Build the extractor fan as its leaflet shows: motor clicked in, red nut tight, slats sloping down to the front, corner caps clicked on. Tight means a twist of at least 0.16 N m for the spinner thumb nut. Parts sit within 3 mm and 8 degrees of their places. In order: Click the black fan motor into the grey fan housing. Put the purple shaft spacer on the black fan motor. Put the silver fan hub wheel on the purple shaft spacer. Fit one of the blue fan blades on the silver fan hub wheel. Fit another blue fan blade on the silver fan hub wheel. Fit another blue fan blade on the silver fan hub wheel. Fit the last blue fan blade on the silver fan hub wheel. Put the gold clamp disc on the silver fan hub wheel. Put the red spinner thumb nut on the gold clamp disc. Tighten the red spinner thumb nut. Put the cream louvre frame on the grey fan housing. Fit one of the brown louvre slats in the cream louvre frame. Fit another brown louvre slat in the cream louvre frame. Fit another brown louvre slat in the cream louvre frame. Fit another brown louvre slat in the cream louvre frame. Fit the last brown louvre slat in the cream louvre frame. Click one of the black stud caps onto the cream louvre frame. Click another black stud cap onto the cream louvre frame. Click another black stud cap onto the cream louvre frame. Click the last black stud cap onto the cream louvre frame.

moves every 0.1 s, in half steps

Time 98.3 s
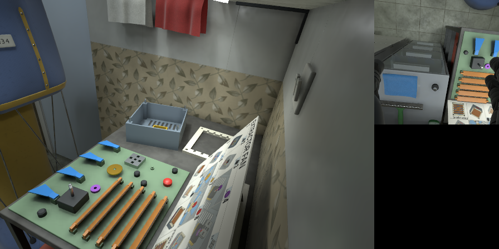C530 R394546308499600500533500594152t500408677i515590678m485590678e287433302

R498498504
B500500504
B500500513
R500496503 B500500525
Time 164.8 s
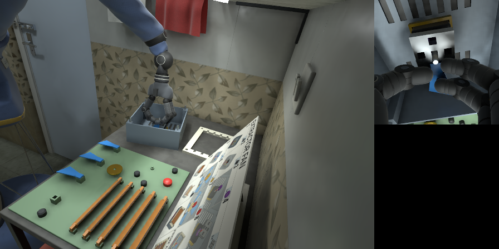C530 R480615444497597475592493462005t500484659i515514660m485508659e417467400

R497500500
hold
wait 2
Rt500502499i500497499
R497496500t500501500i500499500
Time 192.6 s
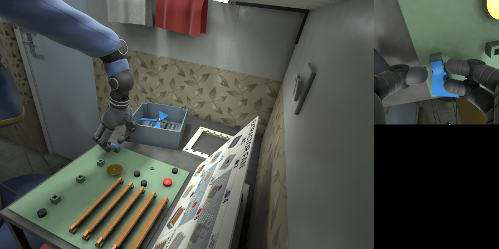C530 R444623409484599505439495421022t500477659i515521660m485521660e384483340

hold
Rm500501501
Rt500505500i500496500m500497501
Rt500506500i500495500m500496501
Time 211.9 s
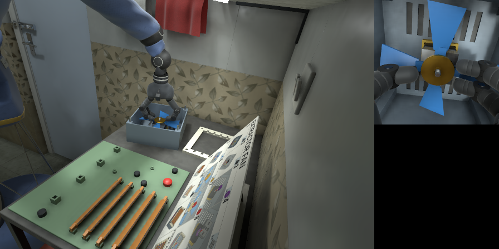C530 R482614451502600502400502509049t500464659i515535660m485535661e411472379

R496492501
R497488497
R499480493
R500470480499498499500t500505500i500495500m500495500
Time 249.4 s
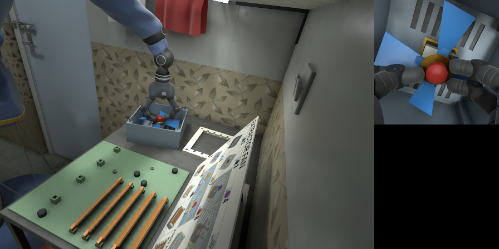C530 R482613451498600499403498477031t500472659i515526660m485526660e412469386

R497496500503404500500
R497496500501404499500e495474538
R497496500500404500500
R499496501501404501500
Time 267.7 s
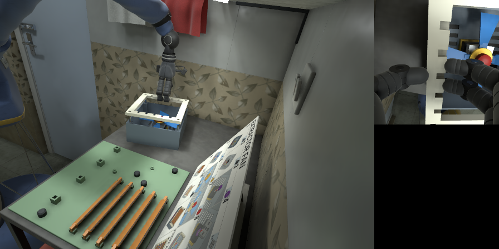C530 R485600475498600492485492401019t500478658i515519660m485519660e422474398

R499502501497500500500
R499504501
R499506501
R499506501
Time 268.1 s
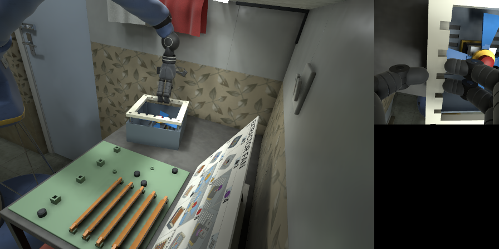C530 R486602475498600492485492401019t500478658i515519660m485519660e423475399

R497506500
R497506500
R497510500t500514494
R497516500
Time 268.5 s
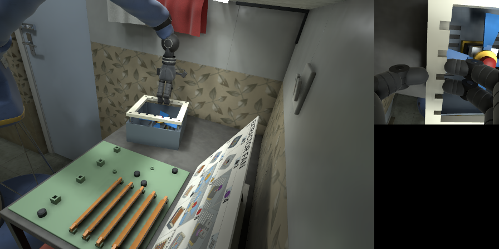C530 R486603475499600492485492401018t500478656i515519659m485519659e424475400

R499520499
R499526499t500515494i500487495m500486495
R497528500
R497526500
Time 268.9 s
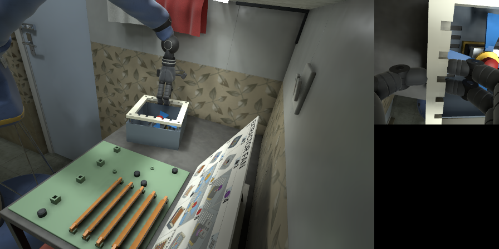C530 R486605475499600492485492401018t500479655i515519658m485519658e424476400

hold
hold
R499522499
hold
hold
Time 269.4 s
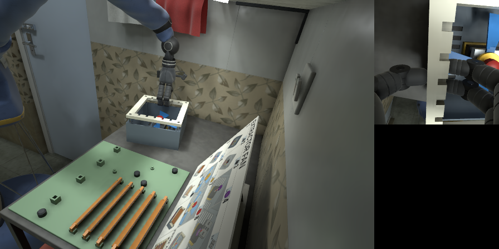C530 R486607475499600491485491401014t500481655i515518658m485517659e425477401

R496514498
Rt500508498i500491497m500491497
R493486501t500506500i500493499m500493499
R494486500i500493499
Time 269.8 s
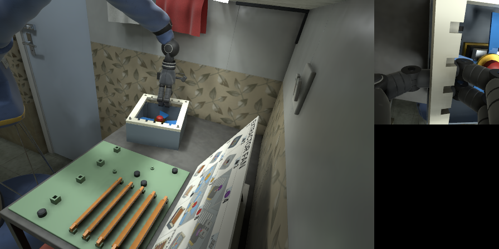C530 R486608475498600491485491401000t500493652i515506655m485506655e425477400

R496488501t500507498i500492498m500492498
R499482501501500499500t500508497i500491497m500491497
R499482501t500509496m500491496
Rt500509496i500490496m500490496
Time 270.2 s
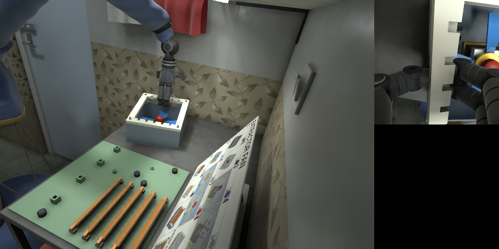C530 R486606474499600492485492401000t500495654i515504658m485504658e424477399

R497488503t500510495i500490495m500489495
R496496501i500489494m500489494
Rt500507497i500492496m500492496
Rt500505498i500495497m500495497
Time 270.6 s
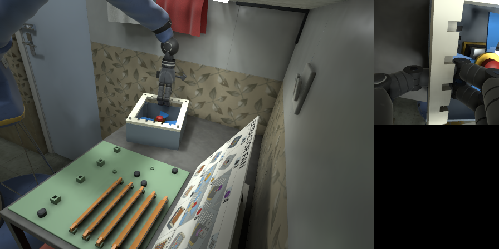C530 R486606474499600492485492401000t500495656i515504659m485504659e424477399

Rt500504498
Rt500503499i500496498m500496498
Rt500504498i500495497m500495497
Rt500503499i500496498m500497498
Rt500499500i500499499m500499499
Rt500498501i500500499m500501500
Rt500497502i500501500m500502500
Ri500501500
Rt500498501
Rm500499499
Rt500501500i500499499m500498499
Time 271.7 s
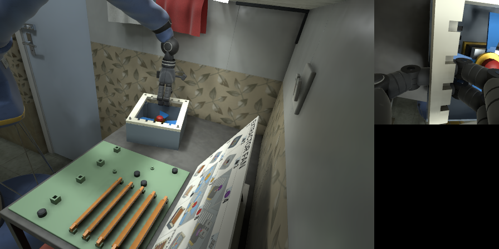C530 R486606475499600492485492401000t500491658i515507660m485507660e424477399

Rt500507496i500493496m500493496
R498496504t500513492i500488493m500488493
R498494510t500514490i500487492m500488492
R498494513t500506495i500495496m500495496
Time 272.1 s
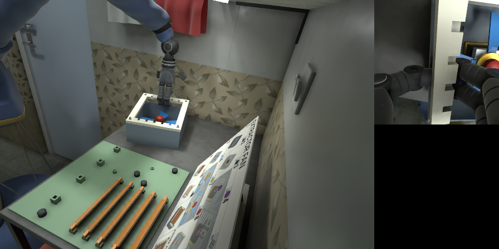C530 R486606475499600492485492401000t500495656i515504659m485504659e425477400

R498494513t500497500i500502499m500502499
R500492514t500483504i500515501m500515501
R501492513t500491503i500507501m500507501
R500492511t500486502i500514501m500514501
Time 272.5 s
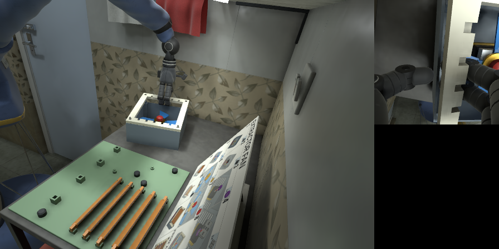C530 R486607478499600492485492401007t500485658i515514660m485514660e425477402

R498494510t500490501i500514500m500514500
Rt500491500i500514499m500514499
R497496500
R497500500
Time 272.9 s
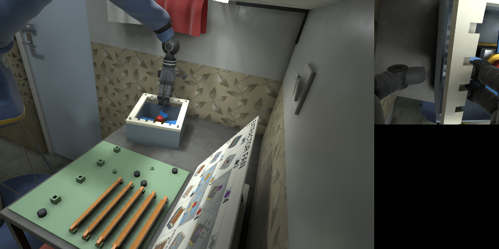C530 R486607479499600492485492401032t500475658i515529660m485529660e425476403

R497504500i500501499m500501499
R497504500i500499499m500499499
R497504500i500497499m500497500
R496504501i500496500m500496500
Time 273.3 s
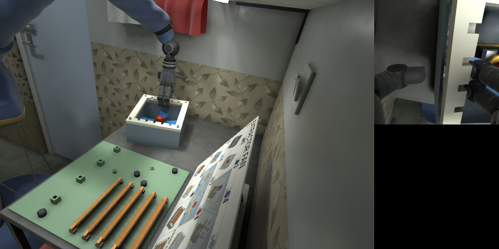C530 R486609479499600492485492401032t500475658i515529659m485529660e426477404

R496504501i500496500m500496500
R497504500i500496500m500496500
R497504500i500496500m500496500
R497504500i500496500m500496500
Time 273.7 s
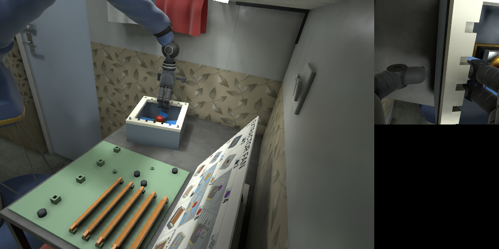C530 R486611479499600492485492401028t500475659i515525660m485525660e427478403

R497504500t500498500i500499500m500499500
R499500499
R499496496t500495500i500504500m500504500
R497496494i500504500m500505500
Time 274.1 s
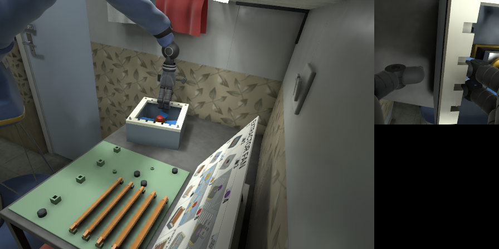C530 R486611478499600492485492401032t500471659i515526660m485526660e427478403

R494496494t500496500i500506500m500506500
R494496494t500497500i500506499m500506499
R496496496t500497500i500506499m500506499
R496496496t500496500i500506499m500506499
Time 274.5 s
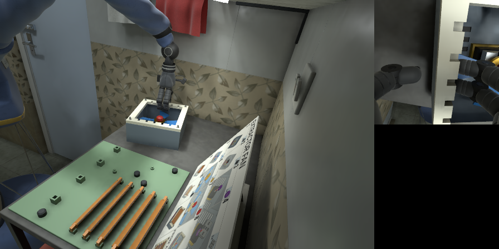C530 R486611477499600492485492401042t500468658i515532660m485532660e427479402

R496496496i500505500m500505500
R497496497i500501500m500501500
Ri500498500m500498500
hold
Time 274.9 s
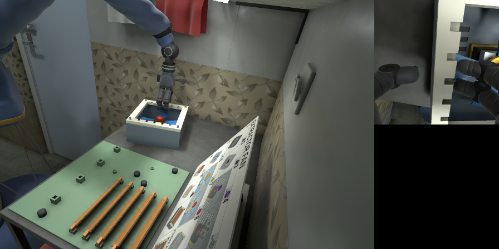C530 R486611477499600492485492401047t500465658i515535660m485535660e426478402

hold
hold
R497494500
R496488498
R497480497
